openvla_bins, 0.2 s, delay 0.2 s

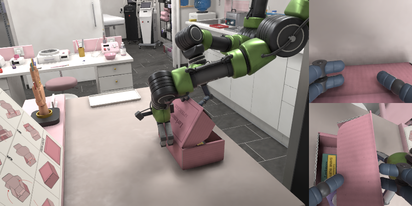R 126 4 894, -23 92 -32, -82 -36 -44, 48, tips 0 -32 130, 12 33 131, -12 33 131. L 32 126 915, 10 89 45, -19 -42 89, 45, tips 0 32 129, 12 -30 131, -12 -30 131. Base. Camera 527, -5 -92 -39

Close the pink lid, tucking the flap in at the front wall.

134 136 133 126 125 134 88 128 130 128 128 128 128 128 128 128 128 128 128 128 128 128 92 128 128 128 128 128 128 128 128 128 128 128 128
